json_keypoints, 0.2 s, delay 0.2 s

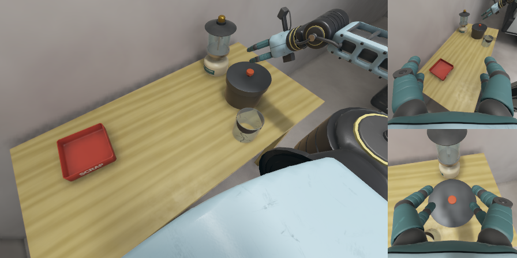R 431 -555 248, 71 -11 -70, -15 -99 0, 69, tips 19 -42 131, 19 43 131, -19 42 131, -19 -43 131. L 349 279 450, 45 -76 -47, -87 -49 -5, 112, tips 19 66 131, 19 -66 131, -19 -66 131, -19 66 131. Base. Head -35 58. Camera 107 -40 634, 43 -30 -85, -57 -82 0
{"right": {"points": [346.4, -541.8, 332.4, 437.7, -511.1, 248.3, 424.3, -598.7, 248.4], "thumb": [18.8, -42.3, 131.0], "index": [18.6, 42.5, 130.8], "middle": [-18.6, 42.4, 130.9], "ring": [-18.6, -42.7, 130.7]}, "left": {"points": [295.0, 369.4, 506.4, 292.1, 246.3, 446.6, 406.6, 310.8, 453.1], "thumb": [18.6, 66.1, 131.0], "index": [18.6, -66.1, 131.0], "middle": [-18.6, -66.1, 131.0], "ring": [-18.6, 66.2, 131.0]}, "base": [0.0, 0.0, 0.000], "head": [-0.610, 1.011]}

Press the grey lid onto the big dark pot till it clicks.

{"right": {"points": [325.4, -538.6, 382.8, 416.7, -507.2, 298.6, 403.4, -595.7, 298.8], "thumb": [18.8, -42.6, 131.0], "index": [18.6, 43.2, 130.8], "middle": [-18.6, 43.0, 130.9], "ring": [-18.6, -43.3, 130.7]}, "left": {"points": [295.0, 369.5, 506.3, 292.1, 246.4, 446.6, 406.7, 311.0, 453.0]}}
